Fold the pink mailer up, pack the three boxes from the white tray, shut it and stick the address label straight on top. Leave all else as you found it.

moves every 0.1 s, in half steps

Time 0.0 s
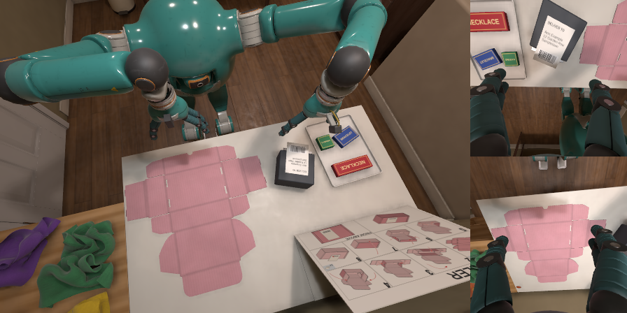C570 R463632317500600499598501521126t500425646i512574647m488574647e390588323 L556636323500600500402500479126t500575645i512426647m488426647e585594389

hold
R500494500e503508494 L500494500
R500482500e507516484 L500482500e507506491
R499468503e509510481 L498466501e509504488
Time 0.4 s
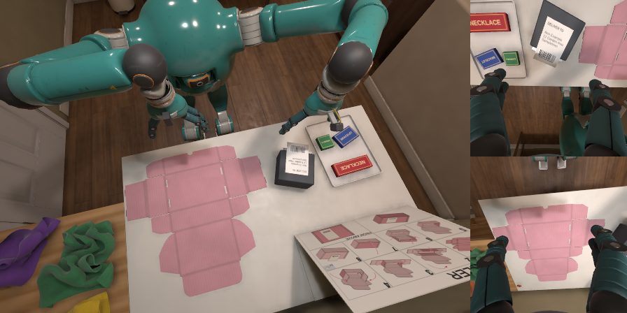C570 R463629318500600499598500521126t500425646i512574647m488574647e391589322 L556632323500600500402500479126t500575645i512426647m488426647e586595389

R501454502497500499500e511498484 L501454502500500500500e506490490
R500444500e515490489 L501444502497500499500e501480490
R498448501e513484495 L499446503e499476491
R498452501e511478498 L500452500e498472492
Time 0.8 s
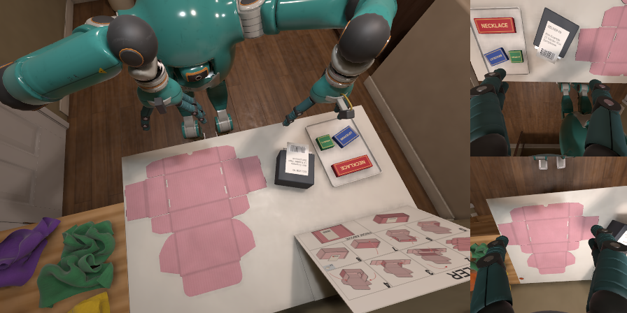C570 R463617318500600498598500521126t500425646i512574647m488574647e393587319 L556620324500600499402500479126t500575645i512426647m488426647e586591387

R500454500e510474501 L500454500e497468495
R500456500e506472503 L500456500e496468498
R500460500e507472505 L500460500e496468498
R500460500e506474506 L500462500e495468499
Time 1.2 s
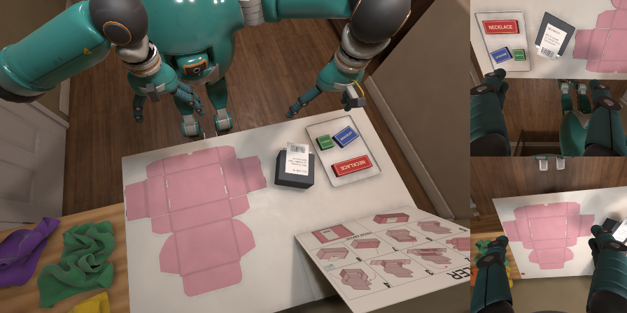C570 R463607318500600498598500521126t500425646i512574647m488574647e395581320 L556611324500600499402500479126t500575645i512426647m488426647e585584386

R502466499e507480505 L500466500e495476496
R501480497e506488506 L499480498e495480496
R501494495503500501500e505496504 L501496495503500501500e496490498
R500506496e502508499 L502506496e497506495
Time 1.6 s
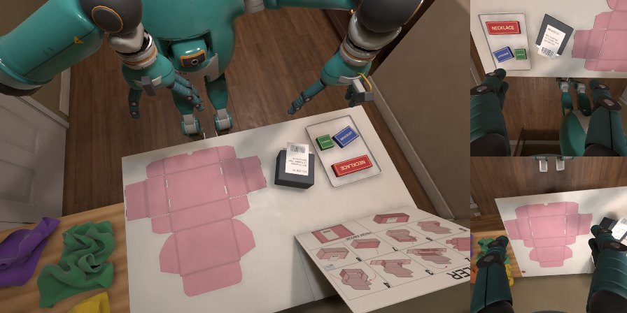C570 R463604317500600500598500521126t500425646i512574647m488574647e396578321 L556607323500600500402500479126t500575645i512426647m488426647e584579385

hold
hold
L498492501
hold
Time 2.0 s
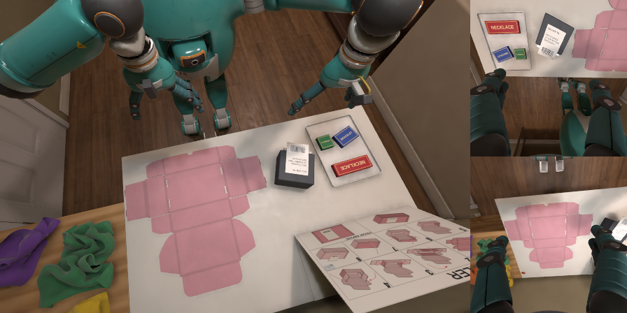C570 R463604317500600500598501521126t500425646i512574647m488574647e397579321 L556608323500600500402500479126t500575645i512426647m488426647e584581384

B500498500
B500493501
L498498501 B501487502
B501480502
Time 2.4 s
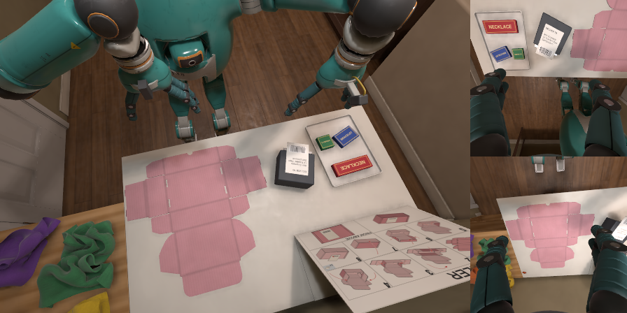C570 R460604316499600499598501521126t500425646i512574647m488574647e394579320 L553608323500600500402500479126t500575645i512426647m488426647e582581384

B502474502
B502470503
B502468504
B502467504
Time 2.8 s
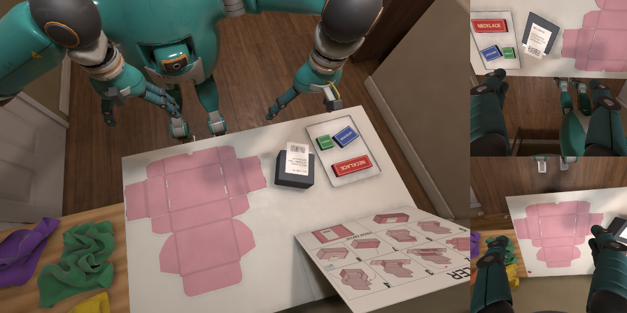C570 R448604313500600500597501522126t500425646i512574647m488574647e383579316 L540608320500600500403500478126t500575645i512426647m488426647e570581382

B502467504
B502468504
B501470503
B501474503
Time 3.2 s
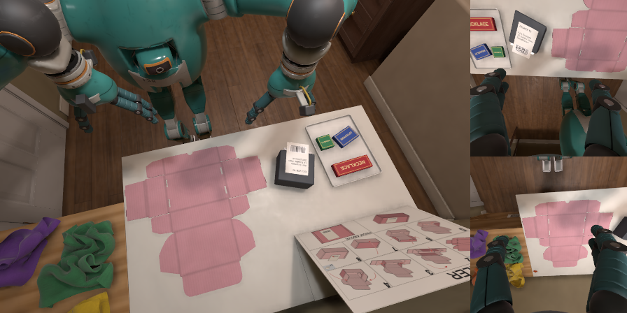C570 R436604309500600500597500523126t500425646i512574647m488574647e371579311 L528608317500600500403500477126t500575645i512426647m488426647e557581379

B501480502
B501486502
B501492501
hold
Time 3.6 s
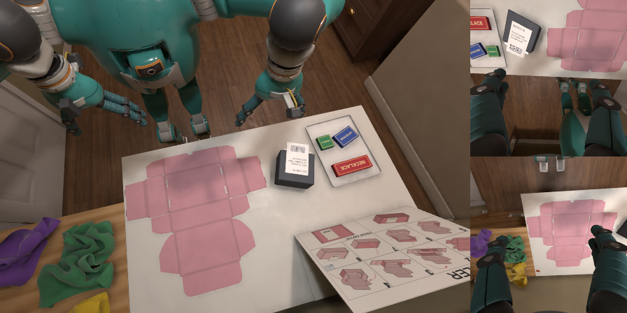C570 R431604307500600500597500524126t500425646i512574647m488574647e365579309 L523608316500600500403500476126t500575645i512426647m488426647e550581378

hold
hold
hold
hold
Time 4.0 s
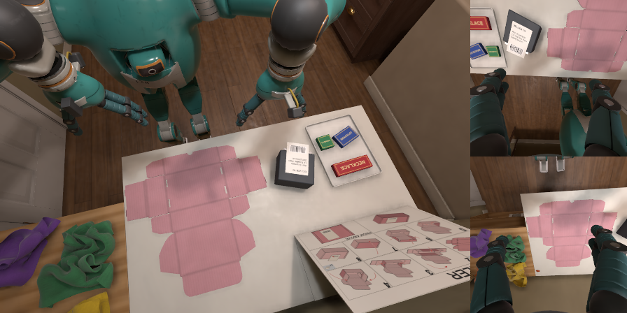C570 R432604307500600499597501524126t500425646i512574647m488574647e365579309 L524608316500600500403500476126t500575645i512426647m488426647e550581378

hold
L497502499
L492504498500500504500
L484508496501502509500
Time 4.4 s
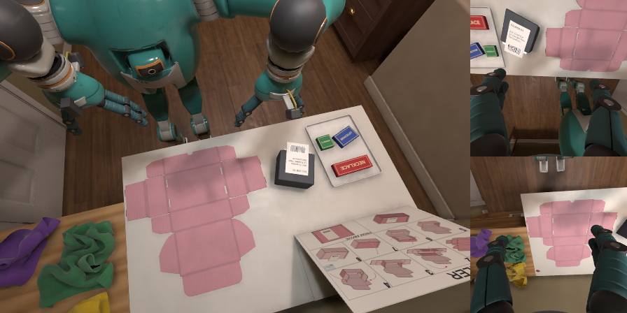C570 R431604307500600499597501524126t500425646i512574647m488574647e365579309 L522608316498600500403498476126t500575645i512426647m488426647e550581378

L473514493500502512500e500500500
L463518492502502515500e498500497
L453520491502502520500e498506492
L443524489503502524500e498508492
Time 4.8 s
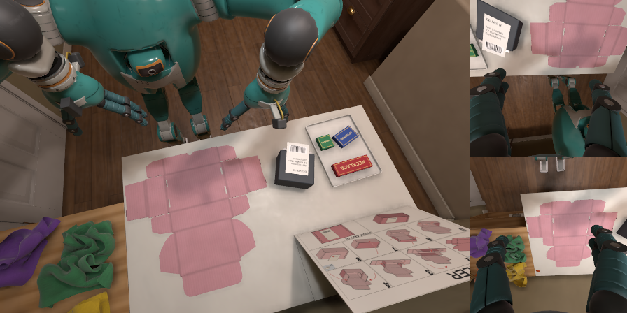C570 R431604307500600500597501524126t500425646i512574647m488574647e365579309 L513613314485599502404486478126t500575645i512426647m488426647e550582377

L434526490504500530500e499508494
L425522491504496535500e498502497
L418526490507494540500e498508492
L412518489509492543500e497510490
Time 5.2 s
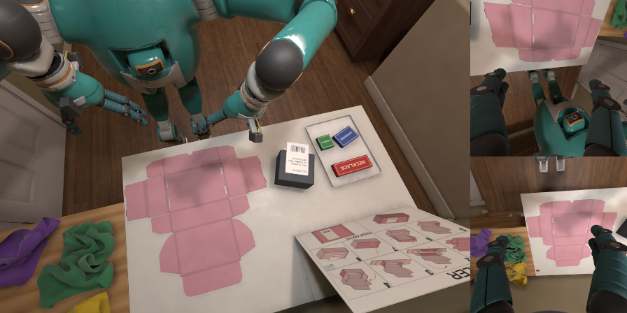C570 R431604307500600499597500524126t500425646i512574647m488574647e365579309 L495618312459591505412461474126t500575645i512426647m488426647e549583375

L410518488513486546500e497516488
L406506486515480549500e497510490
L407504483519476552500e497512490
L410498476523470551500e496514489
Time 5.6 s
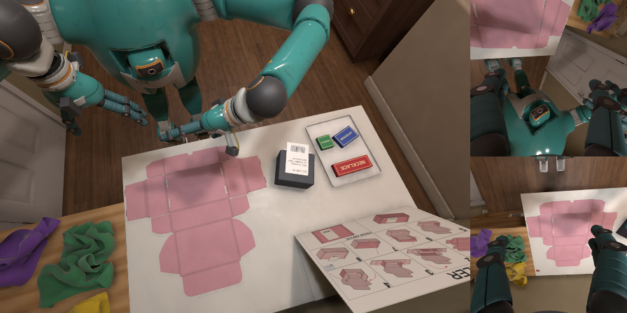C570 R431604307500600499597500524126t500425646i512574647m488574647e365579309 L474619308428569507436438454126t500575645i512426647m488426647e548585372

L416500468528464551500e496520486
L428498456533458552500e495516487
L443500446538452549500e495518487
L457506435543444546500e496518489
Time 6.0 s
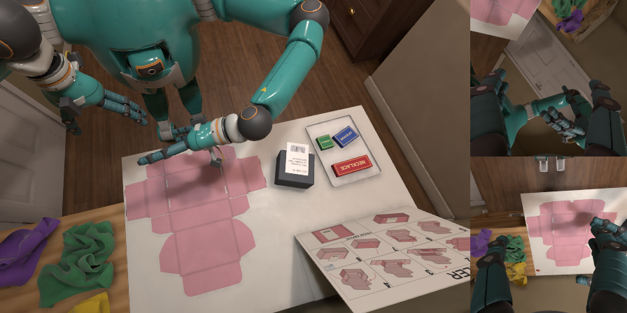C570 R431604307500600499597500524126t500425646i512574647m488574647e365579309 L458618298408537493481439423126t500575645i512426647m488426647e547589369

L474528425550440542500e495520487
L494542415555436538500e493516488
L510564415558432531500e493518488
L522584420557430527500e493518488
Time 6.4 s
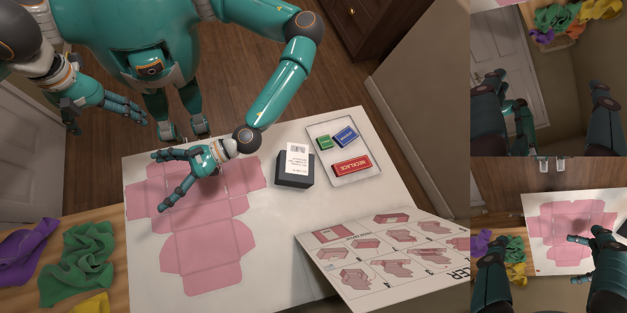C570 R431604307500600499597501524126t500425646i512574647m488574647e365579309 L458629279412523459536478410126t500575645i512426647m488426647e545593366

L526590429555432519500e491516484
R500500500 L523584440549436508500e486508480
L508568454539446500500e479500475
L492550467534456494500e471494471
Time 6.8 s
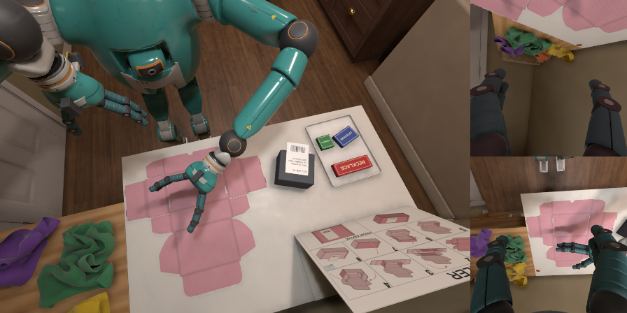C570 R431604307500600499597501524126t500425646i512574647m488574647e365579309 L461646266435538434573508432126t500575645i512426647m488426647e542595361

L482540481530462487500e467490468
L483536494531468482500e468492470
L492532502534470482500e474494476
L511532510535468484500e476492479
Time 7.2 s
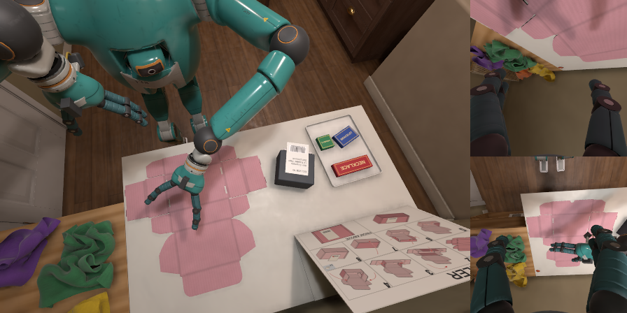C570 R431604307500600499597501524126t500425646i512574647m488574647e365579309 L459655265457561433588512455126t500575645i512426647m488426647e535594355

L529530513535466484500e486498488
L542520517536466486500e495502496
L553520522538464489500e499506498
L557516527537464492500e504508502
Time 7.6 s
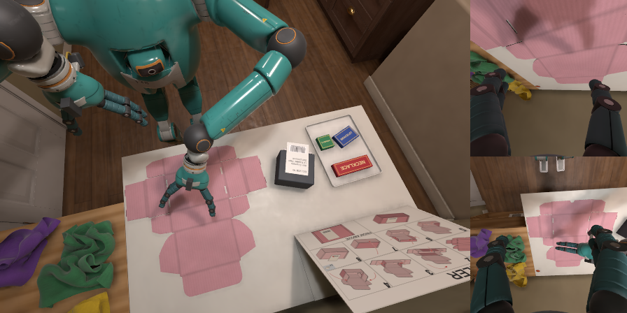C570 R431604307500600499597501524126t500425646i512574647m488574647e365579309 L470660270481581444598512484126t500575645i512426647m488426647e533594353

L555512535535468493500e505508504
L549506541536472495500e505506504
L542504545535474496500e504506502
L536504546535478496500e504508502
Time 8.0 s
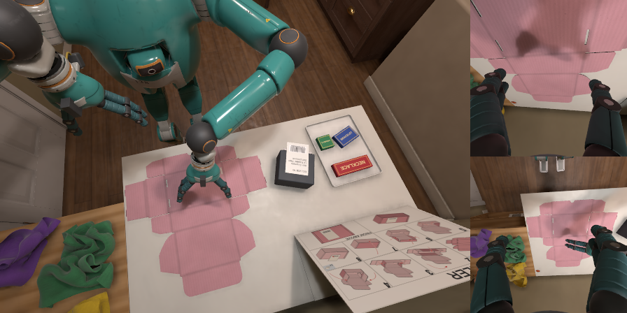C570 R431604307500600500597500524126t500425646i512574647m488574647e365579309 L480662280494593465599510507126t500575645i512426647m488426647e535596354

L529496546533484497500e504506502
L524494544528486497500e504504502
L521496543527488498500e504506502
L516492539525492499500e500504500
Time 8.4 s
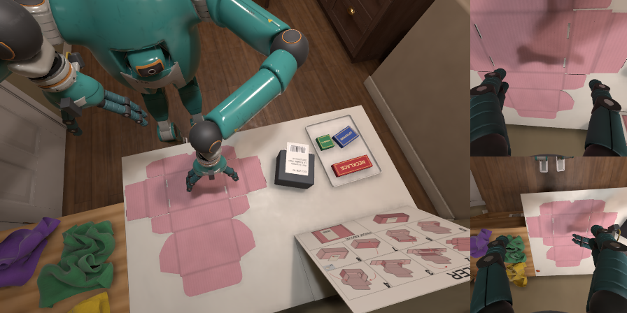C570 R431604307500600499597501524126t500425646i512574647m488574647e365579309 L486660290497599485598505519126t500575645i512426647m488426647e536597355

L513492534521494500500e500504500
L509492527518494499500e500504500
L509494523513496499500e499502498
L506494518511498498500e500502500
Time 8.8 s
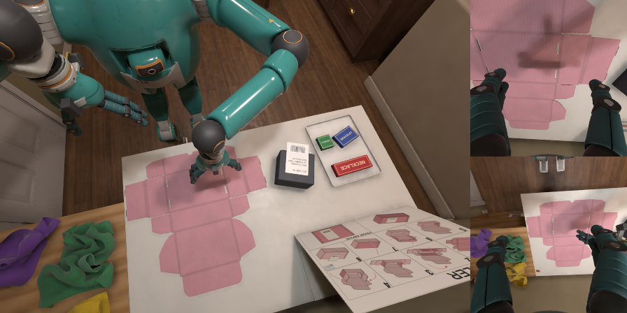C570 R431604307500600499597501524126t500425646i512574647m488574647e365579309 L488659296498600497597502523126t500575645i512426647m488426647e536598355

L504496511507498500500
hold
L500500500
hold
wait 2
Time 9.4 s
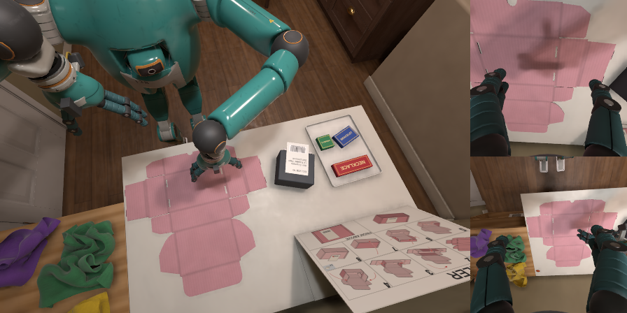C570 R431604307500600499597501524126t500425646i512574647m488574647e365579309 L488658297498600500597502524126t500575645i512426647m488426647e536598355

R502504499t500508500i500492500m500492500 Lt500492500i500508500m500508500
R502510496t500512500i500488500m500488500e494496501 Lt500488500i500512500m500512500
R505520493t500511500i500489500m500489500e490490503 Lt500489500i500511500m500511500
R506526490t500508499i500490499m500490499e489486504 Lt500492500i500511500m500511500
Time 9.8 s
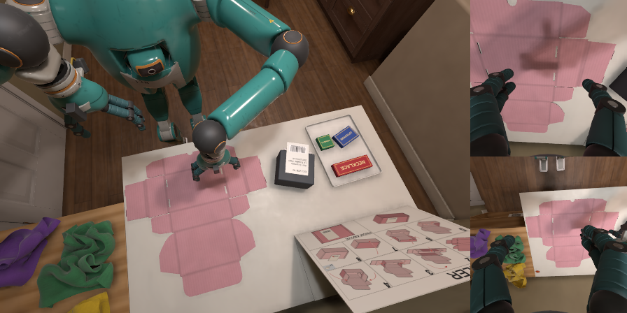C570 R432607306499600499597501524107t500437646i512561647m488561647e364578309 L488658297498600500597502524107t500563646i512439647m488439647e536598355

R506528490t500507500i500489500m500489500e489488504 Lt500493500i500511500m500511500
R505530488t500506500i500489500m500489500e490490503 Lt500494500i500511500m500511500
R507530489t500506500i500488500m500488500e493488504 Lt500494500i500511500m500511500
R507534489t500507500i500489500m500489500e495492503 Lt500494500i500511500m500511500
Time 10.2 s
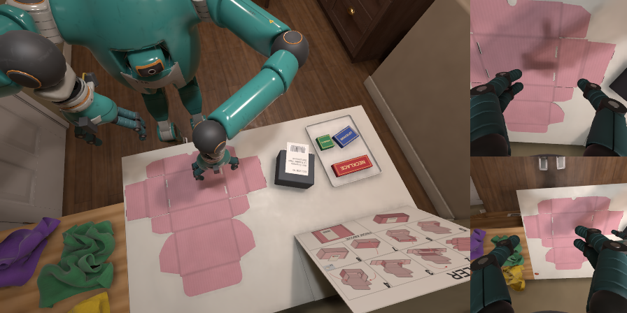C570 R434614304499600500597501524085t500445646i512547647m488547647e362576310 L488658297498600500597502524086t500555646i512452647m488452647e536598355

R507530489t500508500i500489500m500489500e495492503 Lt500493500i500511500m500511500
R506530487501500497500t500508500i500488500m500488500e497502499 Lt500492500i500511500m500511500
R506532487t500509500i500490500m500490500e501516495 Lt500491500i500511500m500511500
R506530487t500509500i500495500m500495500e504514495 Lt500491500i500505500m500505500
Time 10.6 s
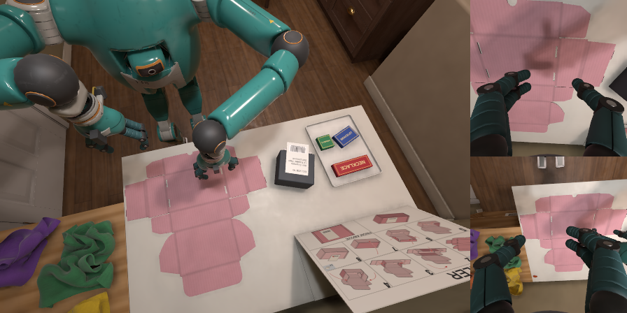C570 R435621301500600500597500524062t500455646i512534647m488534647e362576310 L488658297498600499597502524063t500545646i512465647m488465647e536598355

R507532489t500509500i500497500m500497500 Lt500491500i500504500m500504500
R507532489i500499500m500499500 Lt500490500
R508532486t500508499i500491499m500491499 Lt500497499i500505499m500505499
R508532486t500503500i500499500m500499500 Lt500487497i500513497m500513497
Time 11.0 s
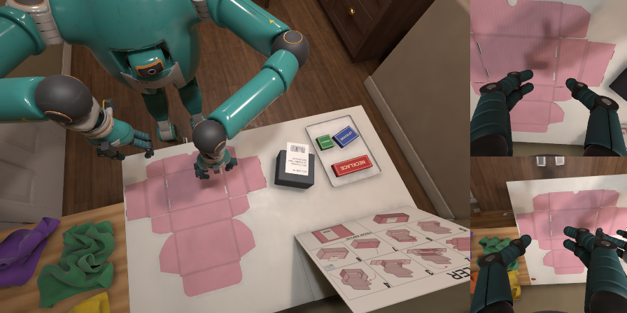C570 R437628298500600500597500524048t500465645i512530647m488530647e363580309 L488658297498600500597502524050t500536646i512469646m488469646e536598355

R507532489t500507499i500495499m500495499 Lt500496499i500502499m500502499
R506532490t500502500i500503500m500503500 Li500496501m500496501
R507530489 Lt500503501
R506530487
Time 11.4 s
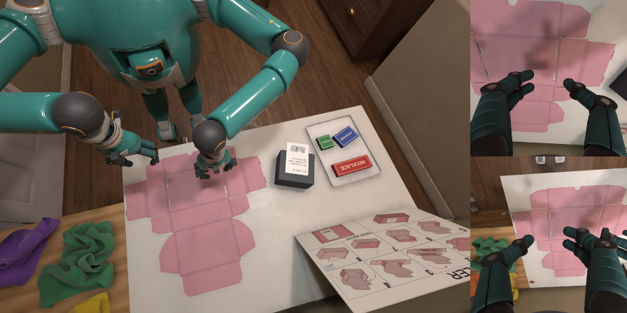C570 R438635295500600500597500524046t500468645i512531646m488531646e364584308 L488658297498600500597502524047t500533645i512469647m488469647e536598355

R506532487t500499500
R506532487
R507532489
R507532489502502499500
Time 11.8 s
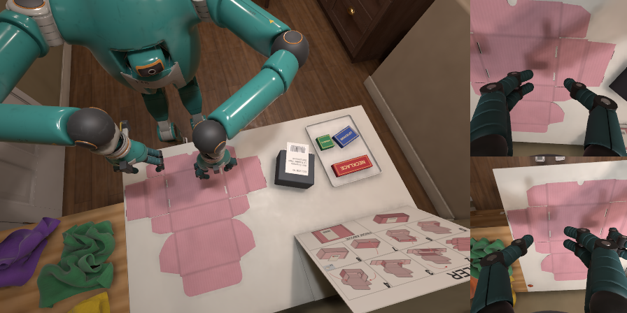C570 R440642293500600500597500524048t500467645i512532646m488532646e366588307 L488658297498600500597502524048t500533645i512468647m488468647e536598355

R506530487
R506532487499500498500
R507532489
R507530489
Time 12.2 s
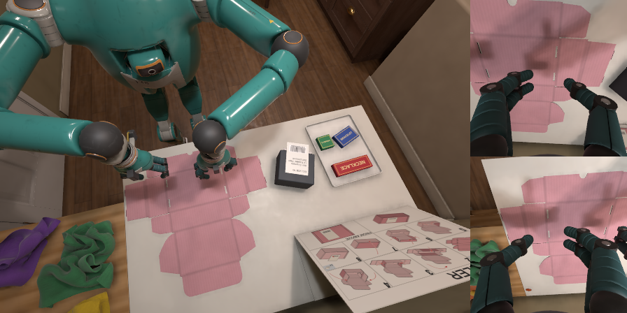C570 R441649290501600500597499524048t500467645i512532646m488532646e367592306 L488658297498600500597502524048t500533645i512468647m488468647e536598355

R507530489
R507532489
R506530487
R506528490
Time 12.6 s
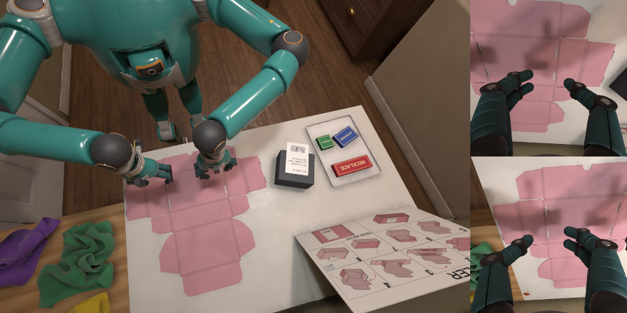C570 R442656287501600500597499524048t500467645i512532646m488532646e369596306 L488658297498600500597502524048t500533645i512468647m488468647e536598355

R505522493
R503514494
hold
R500502500
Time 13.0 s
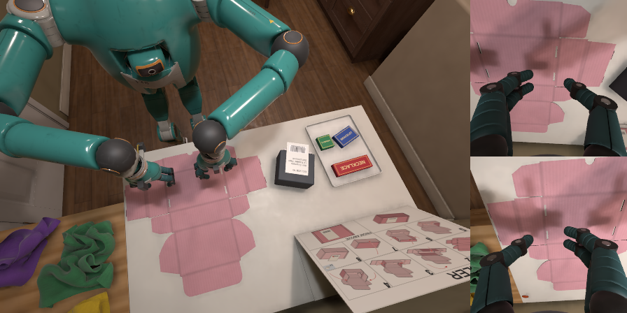C570 R443658286501600500597499524048t500467645i512532646m488532646e370598306 L488658297498600500597502524048t500533645i512468647m488468647e536598355

R500500500
hold
R501502497
R502506487499500494500 L505506488497500502500
R503512470494500490500 L513512471490502506500
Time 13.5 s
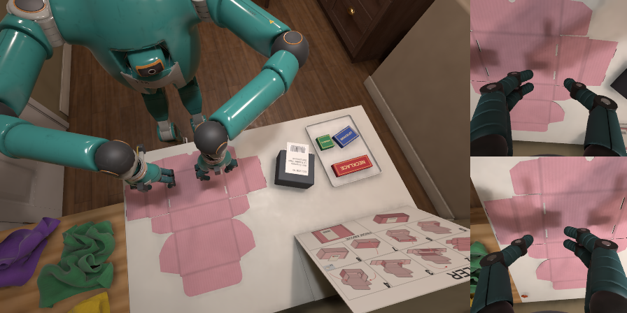C570 R443659284504600499597496524048t500467645i512532646m488532646e370598306 L489659295497600498597504523048t500533645i512468647m488468647e536598355

R505520446490498483500 L523522452483504510500
R510528427486496476500 L532530435475502512500
R511534417482496473500 L536536423471502514500
R511536412481496472500 L538536418471504517500e507532508
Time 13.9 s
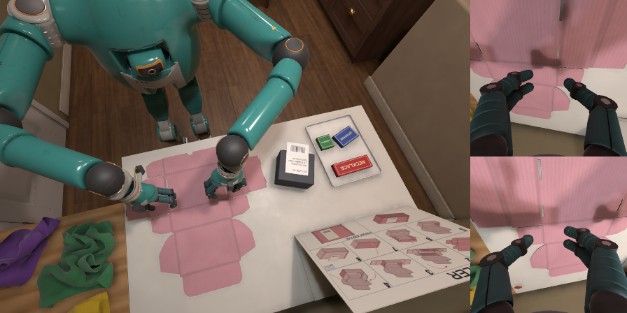C570 R446666268521597489595483528048t500467645i512532646m488532646e366604306 L495666280486597480597517519048t500533645i512468647m488468647e539605357

R513536411481496472500 L536536419471504517500
R511536417482496473500 L534536424471504514500
R508538435485498479500e498532504 L527538440477502511500
R505538453488498484500 L520538458482502508500
